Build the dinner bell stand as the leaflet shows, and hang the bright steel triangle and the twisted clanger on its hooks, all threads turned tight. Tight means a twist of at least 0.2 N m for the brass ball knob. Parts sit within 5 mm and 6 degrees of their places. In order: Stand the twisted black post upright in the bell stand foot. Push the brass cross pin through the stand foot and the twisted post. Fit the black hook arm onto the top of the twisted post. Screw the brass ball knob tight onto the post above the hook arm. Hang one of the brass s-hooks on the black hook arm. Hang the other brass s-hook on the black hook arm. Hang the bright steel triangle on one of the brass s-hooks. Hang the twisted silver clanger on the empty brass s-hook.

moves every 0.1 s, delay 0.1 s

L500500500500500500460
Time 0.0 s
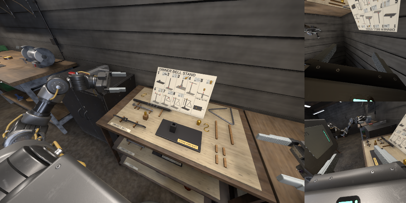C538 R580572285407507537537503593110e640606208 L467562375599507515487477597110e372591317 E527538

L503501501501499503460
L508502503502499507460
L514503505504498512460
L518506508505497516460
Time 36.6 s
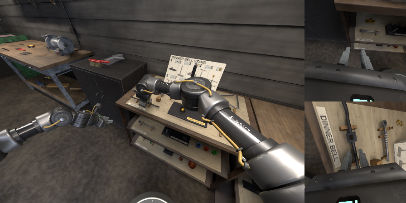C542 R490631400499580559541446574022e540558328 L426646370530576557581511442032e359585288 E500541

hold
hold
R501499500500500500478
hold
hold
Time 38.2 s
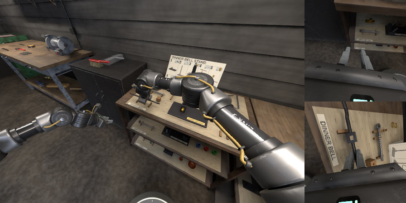C541 R490623401499580559541446574009e540553328 L426646370530576557581511442032e359585288 E500541

R500489500
hold
hold
R500500500501500501500
hold
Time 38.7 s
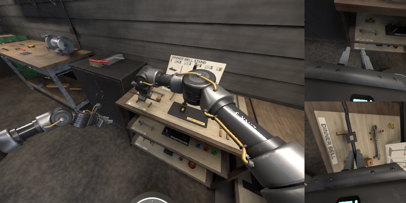C542 R490619401499581559541446574009e541550328 L426646370530576557581511442032e359585288 E500541

hold
hold
R501497499e499497500 L500497500e499494500
R501490499e499491500 L500491500e499488500
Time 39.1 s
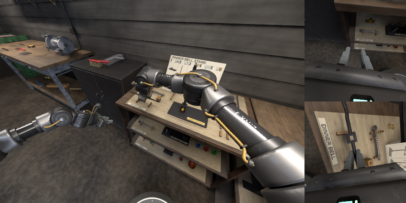C542 R490619401499580560541446573009e541550328 L426646370530576557581511442032e359585288 E500541

R500481500e499483500 L500481500e499481500
R500473500e499477500 L500474499e500477500
R500471499e499474500 L500471499e500475500
R500473499e500475500 L500474499e500475500
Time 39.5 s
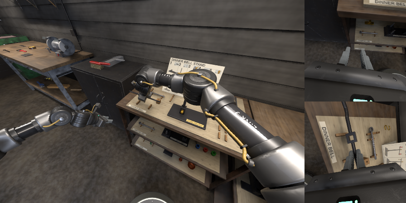C542 R490618401499580560541446573009e541551328 L426645370530576557581511443032e359585288 E500541

R500478500e500478500 L501479500e500478500
R501485500e499483500 L500486500e501482500
Re500491500 Le501490499
R500498499
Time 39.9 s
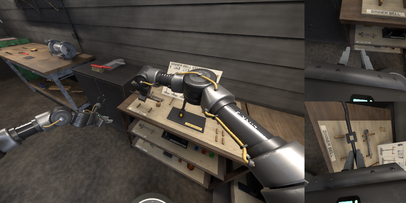C541 R490619401499580560541446573009e541550328 L426645370530576557581511442032e359585288 E500541

hold
hold
hold
R504488494499500501500
R508476488498500501500
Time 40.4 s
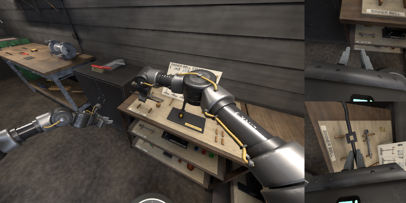C542 R490620401499580560541446573009e541550328 L426646370530576557581511442032e359585288 E500541

R514463482496500502500
R516456479495500503500
R519451477494500504500e530460499
R520450476493500504500e531450493 L501499500
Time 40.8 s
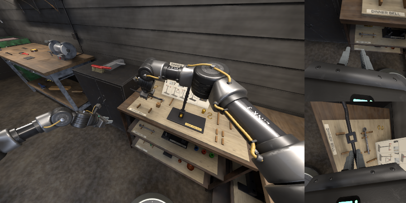C542 R494608395496582556543450575009e550542329 L426646370530576557581511442032e359585288 E500541

R523451476493500504500e531446489
R525452476493500504500e532447485
R527453477493500504500e532448481
R529453478492500505500e533453479
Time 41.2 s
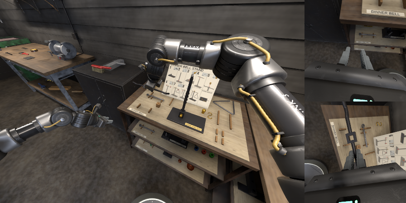C542 R502589386492587549545459579009e562523325 L426646370531576557581511442032e359585288 E500541

R532454479491500505500e535459478
R534457480491500505500e536465477
R537460482491500505500
R541462484490500505500
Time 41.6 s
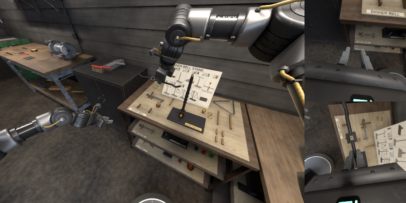C541 R514572378486591540547471583009e575506317 L426646370531576557581511442032e359585288 E500541

R545465487490499505500e535480478
R548469489490500506500e533481477
R551475492489500506500e530487480
R553480495489500505500e523490483
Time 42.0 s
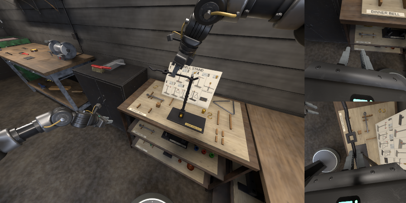C542 R531559372479594528549485586009e589498308 L426646370530576557581511442032e359585288 E500541

R556487500489500505500e517492487
R555493504490500505500
R553500506491500504500
R548506507492500503500
